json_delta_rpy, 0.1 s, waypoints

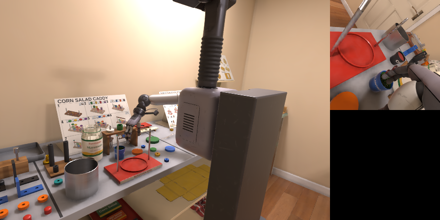R 470 -12 949, 0 0 -100, -26 97 0, 68, tips 13 -1 104, 20 79 105, 5 80 106, -8 34 55. Base. Camera -292 514 1317, 70 -68 -23, -69 -73 6

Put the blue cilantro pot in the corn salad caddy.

{"arm": {"position": {"x": 0.7, "y": -0.3, "z": -0.3}, "thumb": {"thumb_x": 0.1, "thumb_y": 0.4, "thumb_z": 0.0}, "index": {"index_x": 0.0, "index_y": 0.2, "index_z": 0.0}, "middle": {"middle_x": 0.0, "middle_y": 0.2, "middle_z": 0.0}, "ring": {"ring_x": 0.0, "ring_y": 0.2, "ring_z": -0.9}}, "base": {"forward": -0.3, "left": 45.3, "turn_left": 0.1}}
